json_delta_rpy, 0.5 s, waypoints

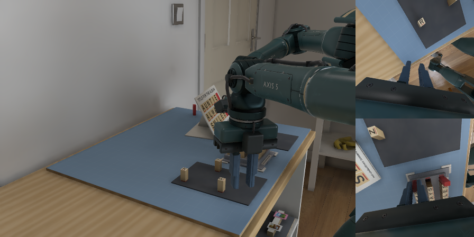R 278 -376 851, 0 0 -100, -74 67 0, 12. L 411 -46 894, 0 0 -100, -100 -1 0, 21. Base. Camera 650 515 1222, -18 -93 -31, -98 20 -1

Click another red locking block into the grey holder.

{"right": {"position": {"x": 0.4, "y": 0.3, "z": 0.1}, "rotation": {"roll": -0.1, "pitch": 0.0, "yaw": -0.2}, "grip": 0.25}, "left": {"position": {"x": 0.1, "y": 0.0, "z": 0.3}, "rotation": {"roll": -0.1, "pitch": 0.0, "yaw": 0.0}}, "base": {"forward": -0.1, "left": 0.0, "turn_left": 0.0}}
